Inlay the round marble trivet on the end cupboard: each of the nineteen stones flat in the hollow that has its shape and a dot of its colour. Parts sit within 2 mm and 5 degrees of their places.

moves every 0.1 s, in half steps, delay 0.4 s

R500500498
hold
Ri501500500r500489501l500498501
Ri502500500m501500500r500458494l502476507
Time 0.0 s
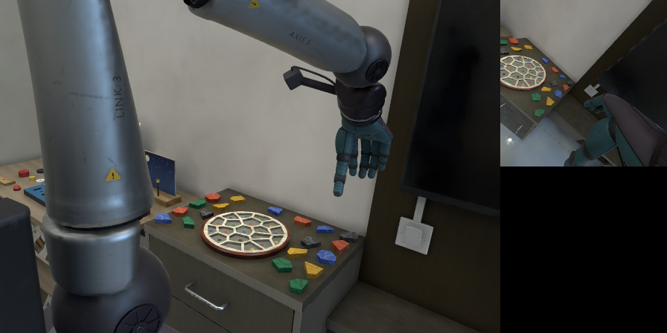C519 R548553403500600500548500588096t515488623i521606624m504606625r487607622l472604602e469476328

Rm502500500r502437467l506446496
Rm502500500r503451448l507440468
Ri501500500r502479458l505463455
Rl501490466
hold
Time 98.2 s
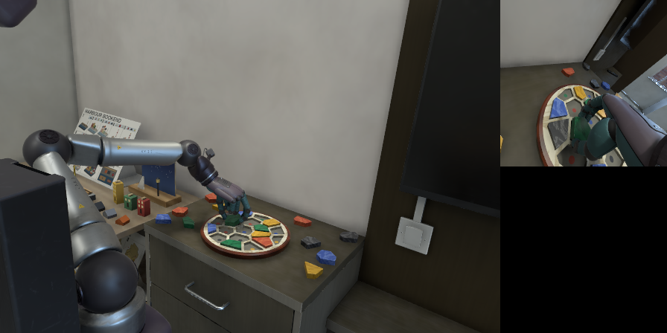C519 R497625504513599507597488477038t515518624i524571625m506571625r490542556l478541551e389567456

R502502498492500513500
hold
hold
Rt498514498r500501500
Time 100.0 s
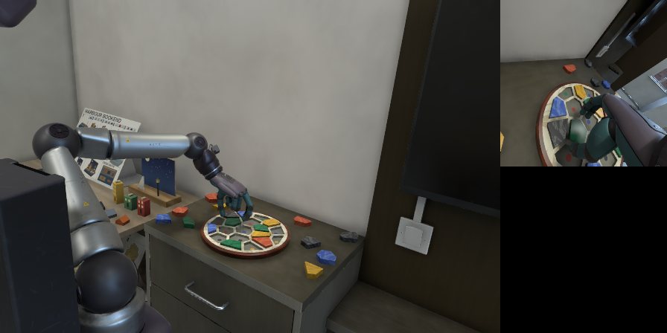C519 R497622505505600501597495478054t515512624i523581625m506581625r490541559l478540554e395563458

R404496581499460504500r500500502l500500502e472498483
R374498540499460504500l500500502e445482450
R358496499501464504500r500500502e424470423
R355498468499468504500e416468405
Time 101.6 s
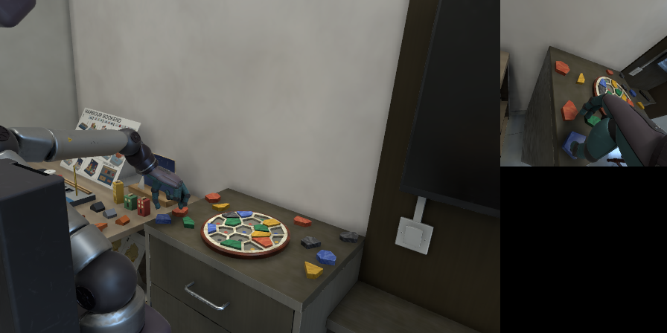C519 R445623512500600501596499527053t515513624i524581625m506581625r491540566l479539559e377557425

R502500498
hold
hold
R502514498
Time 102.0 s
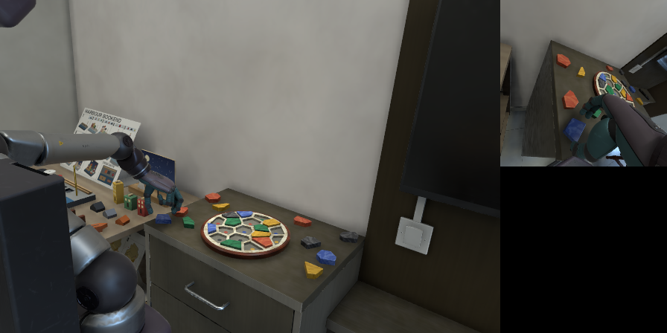C519 R442625508500600500596500527053t515513624i524581625m506581625r491540566l479539559e375558421

R500528498502502500500
R500534498
R500528498e488518510
R502516500500502500500
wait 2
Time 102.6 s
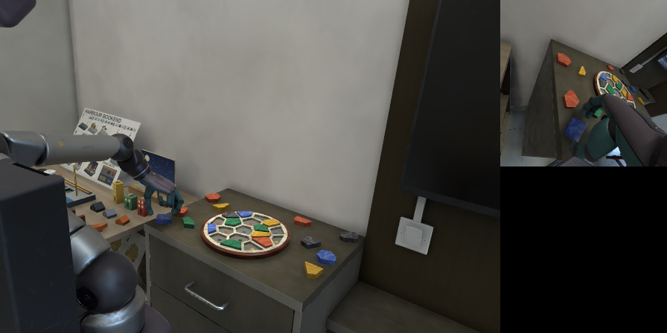C519 R442627508500600500596500527053t515513624i524581625m506581625r491540566l479539559e375558421

hold
R500498498
hold
Rt500510500i500489500m500489500
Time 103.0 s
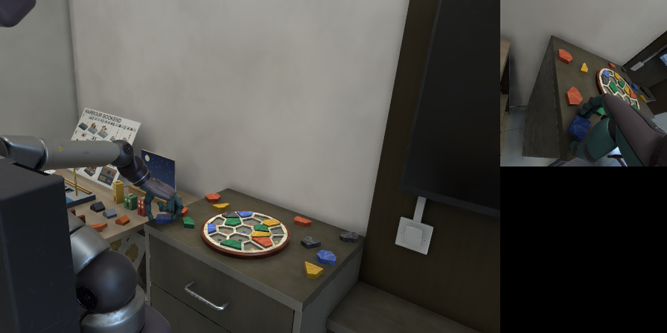C519 R442631508500600500597500526053t515513624i524581625m506581625r491540566l479539559e373560423

Rt500504500i500498500m500498500
Rt500503500i500497500m500497500
Ri500499500m500499500
Rt500505499i500495499m500495499r500500499
Rt500511498i500493499m500494498r500500497l500500497
Rt501514498i499494499m500493498l501500497
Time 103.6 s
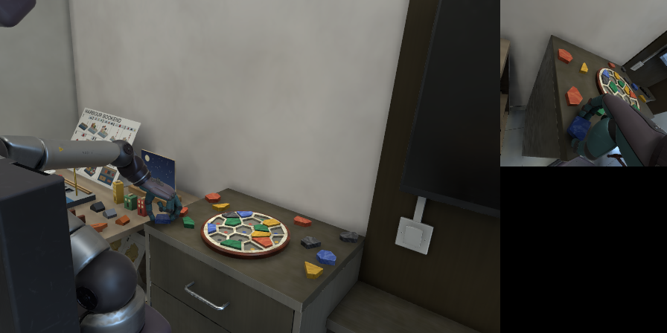C519 R442631508500600500597500526041t515519624i524574625m506575625r491540566l479539559e373560423

Rt501512498r499500497
R502492498t501513498i499494500m500492499r499500497l501501498
R502480498i500494499l500500498
R513468510i500493499m500491498r500500497l500500498
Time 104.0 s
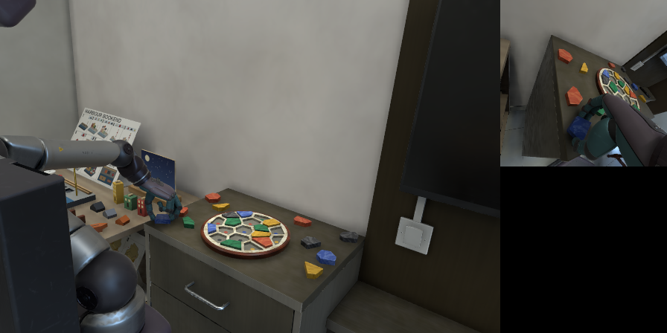C519 R442631508500600500597500526038t515520624i524572625m506574625r491540565l479539558e373560423

R531462533500498500500l500500498
R561462559500492500500i499494499r500501497l500501498
R592464582502484502500
R617468590502476502500
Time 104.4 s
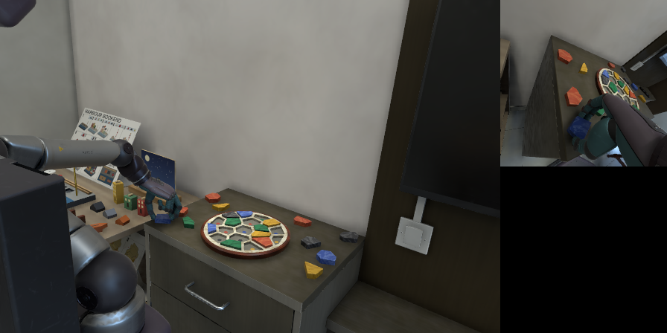C519 R442630508500600500597500526036t516521624i523571625m506574625r490540561l479540555e374560423

R635472589504468503500m499492498r500501498l500501498
R645480583506460503500
R652488574506454503500
R656492562508448503500t500514497r500502499e657450558
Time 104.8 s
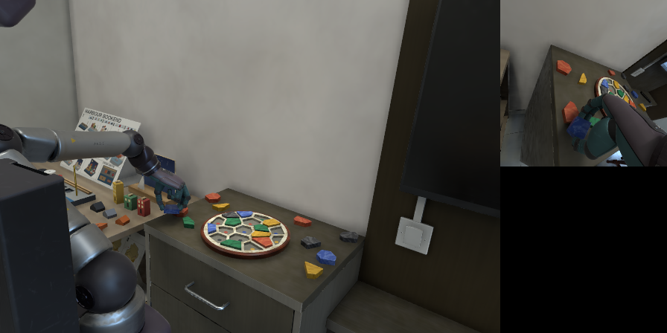C519 R450624516500600500596500529036t515521624i524571625m507573625r490541558l478541553e379557431

R656494550508444503500e665456545
R652496537510442502500e671462530
R648494524510438502500e676468515
R642494513510436502500
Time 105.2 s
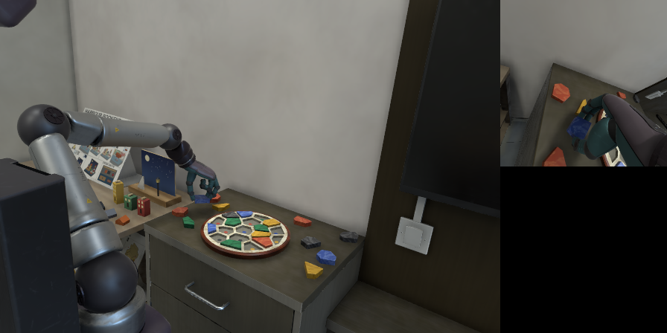C519 R472621530498600500588502548036t516521624i523571625m506573625r490542556l478542551e399549445

R638494496512434502500
R635494482512430502500
R632494461514424500500
R626494438516418501500e658522475
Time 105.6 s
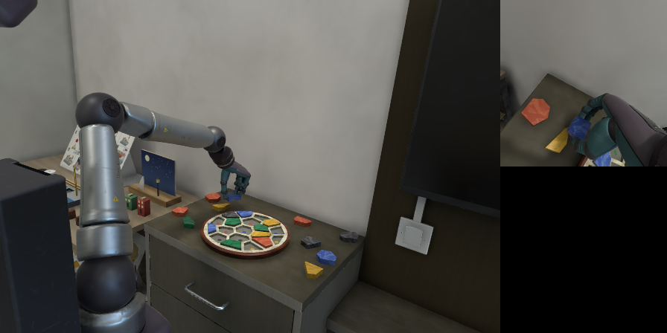C519 R496621538495600502569502573036t515521624i523571625m506573625r490543556l478542551e426542452

R613496407518414501500e645526467
R589498377518414501500
R558498356516420501500
R522498343514434500500
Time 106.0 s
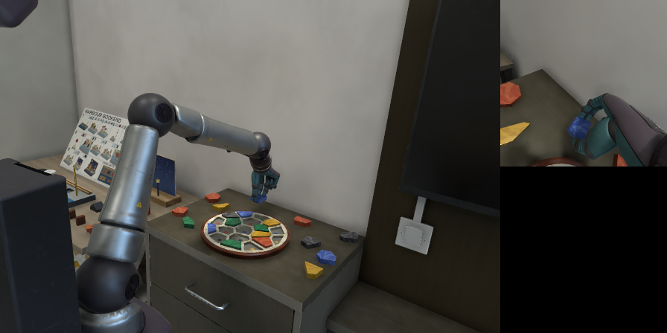C519 R518621537493600504536499593036t515521624i523571625m506573625r490543556l478542551e454541451

R488500350510450502500
R465500371506468501500
R459506406
R469516444
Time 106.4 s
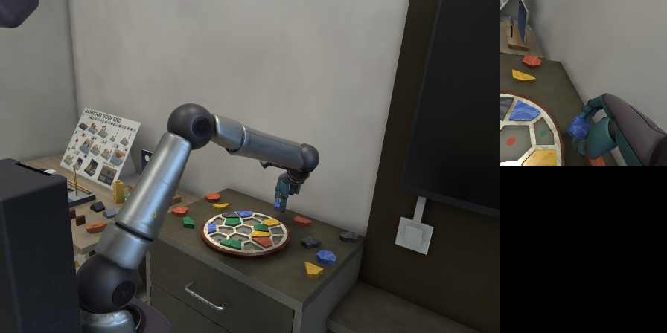C519 R534621520490599508491491599036t515521624i523571625m506573625r490543556l478542551e475544444

R482520475500496502500
R493516491
hold
hold
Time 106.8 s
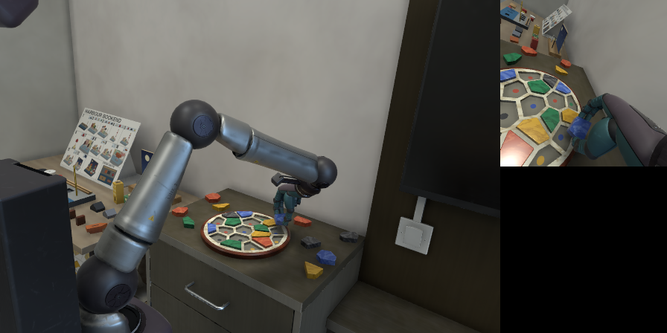C519 R532621498489599510469487594036t515521624i523571625m506573625r490543556l478542551e476540434

hold
hold
hold
R496502499502496498500
